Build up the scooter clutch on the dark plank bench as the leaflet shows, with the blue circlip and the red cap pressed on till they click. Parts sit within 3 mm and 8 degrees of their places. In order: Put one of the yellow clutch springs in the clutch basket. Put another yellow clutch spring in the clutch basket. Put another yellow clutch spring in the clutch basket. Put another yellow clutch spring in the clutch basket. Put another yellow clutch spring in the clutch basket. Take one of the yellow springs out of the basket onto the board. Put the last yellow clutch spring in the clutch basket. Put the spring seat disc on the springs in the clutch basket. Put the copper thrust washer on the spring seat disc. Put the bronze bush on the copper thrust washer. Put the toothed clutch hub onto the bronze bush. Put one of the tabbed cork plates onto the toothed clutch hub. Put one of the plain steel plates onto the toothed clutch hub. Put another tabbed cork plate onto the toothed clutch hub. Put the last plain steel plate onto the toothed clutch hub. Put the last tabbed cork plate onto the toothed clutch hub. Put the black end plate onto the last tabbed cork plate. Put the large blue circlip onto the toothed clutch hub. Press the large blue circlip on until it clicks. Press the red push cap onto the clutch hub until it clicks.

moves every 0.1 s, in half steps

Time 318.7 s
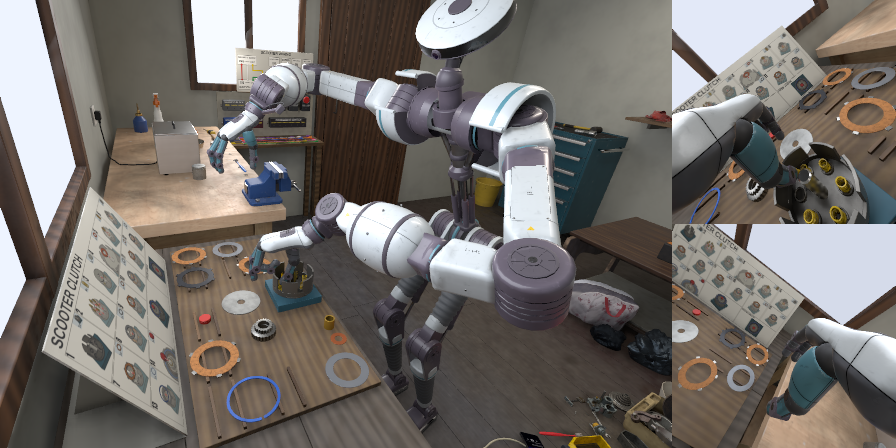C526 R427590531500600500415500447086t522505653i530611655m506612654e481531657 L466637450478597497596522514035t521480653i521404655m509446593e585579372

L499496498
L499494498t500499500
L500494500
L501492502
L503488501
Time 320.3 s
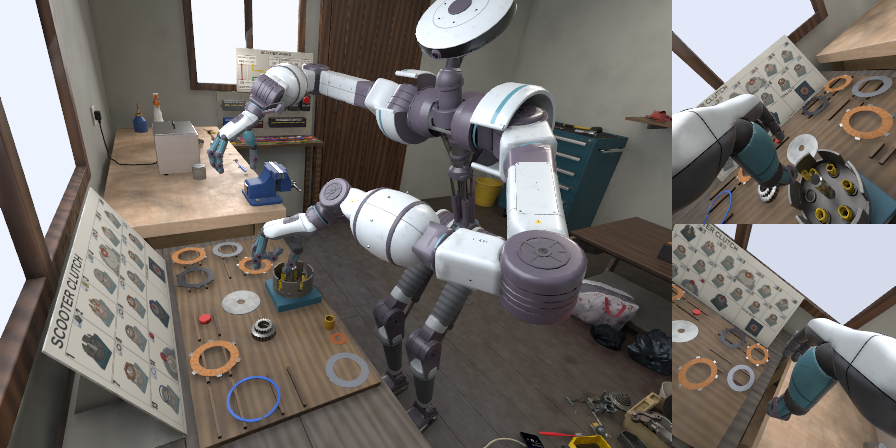C526 R427590531500600500415500447086t522505653i530611655m506612654e481530657 L468628450478598495597522511032t521478653i521406655m509446593e586575370

L515498505487516494500t500490500i501510500
L515502507489516493500t500489500i501511500
L513498506487516494500t500490500i501511500
L515500505486516492500t500490500i501511500
L515500505486516492500t500490500i501511500
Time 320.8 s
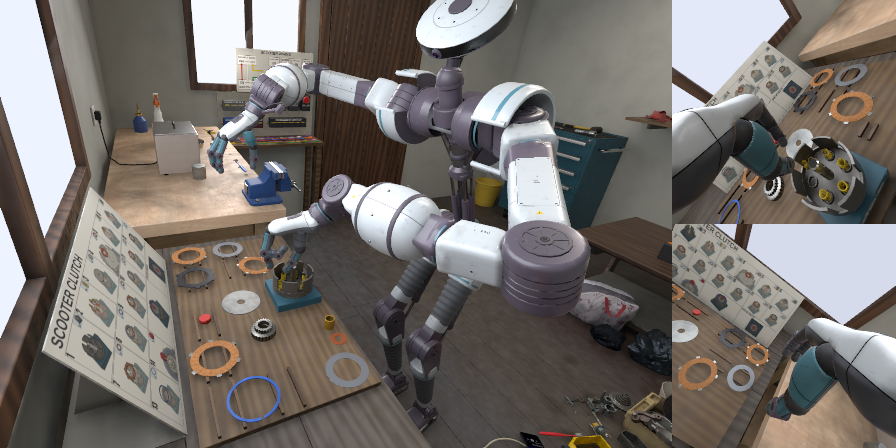C526 R427590531500600500415500447086t522505653i530611655m506612654e481530657 L473628451483598486598517495008t522463653i523423655m509446593e584570369

L513500506488516492500t500491500i501505500
L514500508488516492500t500497500i501505500e488476496
L513498506487516494500t500499500i500501500e488474496
L515498505487514494500t500498499i500504499m500500498
L515500505489514493500t500499500i500501500m499500500
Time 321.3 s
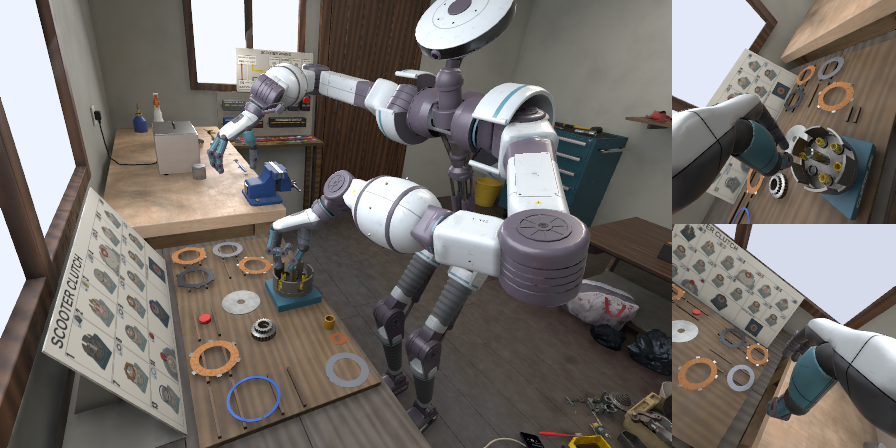C526 R427590531500600500415500447086t522505653i530611655m506612654e481531657 L476628452486596478598510480000t522456653i524429655m509446592e582564369

L510506505492510495500t500499500i500501500m499500500
L503512501t500498500i500502500m500500498
L500516500t500499500i500499500m501500500
L499514498i500499500
L500514500
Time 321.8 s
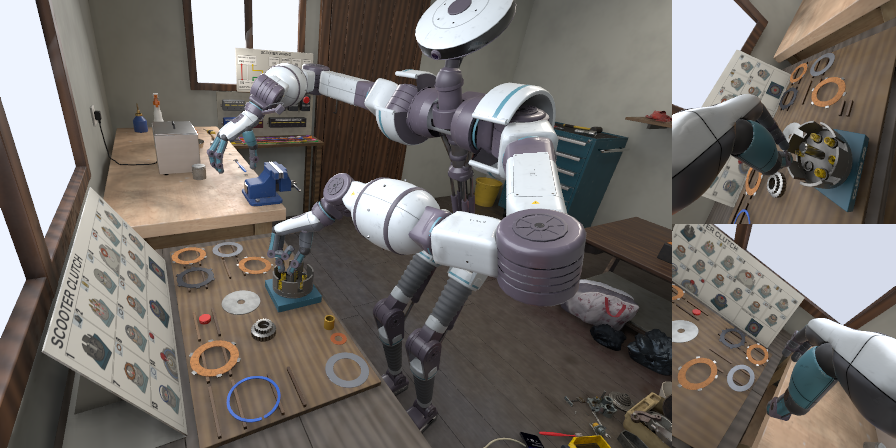C526 R427590531500600500415500447086t522505653i530611655m506612654e481531657 L477630452486596475597508477000t522455653i524429655m509446592e581565369

L500514500
hold
L500504500
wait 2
L500508500
L500516500
